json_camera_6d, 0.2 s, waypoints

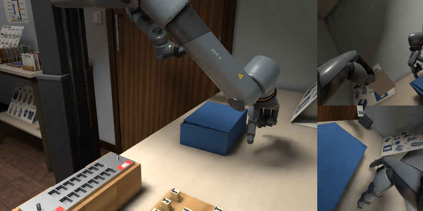R 291 77 745, 2 94 34, 61 -28 74, 70, tips 17 -13 122, 29 106 123, 6 43 75, -13 40 67. L 198 -180 968, 71 65 -25, -44 70 56, 0, tips 17 -36 123, 24 -49 124, 6 -49 125, -13 -47 121. Base. Camera 376, -1 -94 -34
{"right": {"position": [0.291, 0.077, 0.745], "rotation": [-0.788, -0.193, 0.584, 0.615, -0.284, 0.736], "gripper": 0.070, "thumb": [0.017, -0.013, 0.122], "index": [0.029, 0.106, 0.123], "middle": [0.006, 0.043, 0.075], "ring": [-0.013, 0.040, 0.067]}, "left": {"position": [0.198, -0.180, 0.968], "rotation": [-0.544, 0.286, -0.789, -0.443, 0.701, 0.559], "gripper": 0.000, "thumb": [0.017, -0.036, 0.123], "index": [0.024, -0.049, 0.124], "middle": [0.006, -0.049, 0.125], "ring": [-0.013, -0.047, 0.121]}, "base": [0.000, 0.000, 0.000]}

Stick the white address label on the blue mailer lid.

{"right": {"position": [0.291, 0.077, 0.746], "rotation": [-0.788, -0.193, 0.585, 0.615, -0.283, 0.736], "gripper": 0.071, "thumb": [0.017, -0.013, 0.122], "index": [0.029, 0.106, 0.123], "middle": [0.006, 0.043, 0.075], "ring": [-0.013, 0.040, 0.067]}, "left": {"position": [0.198, -0.180, 0.969], "rotation": [-0.544, 0.285, -0.789, -0.443, 0.701, 0.559], "gripper": 0.000, "thumb": [0.018, -0.044, 0.121], "index": [0.024, -0.045, 0.123], "middle": [0.006, -0.047, 0.124], "ring": [-0.013, -0.047, 0.121]}, "base": [0.000, 0.000, 0.000]}
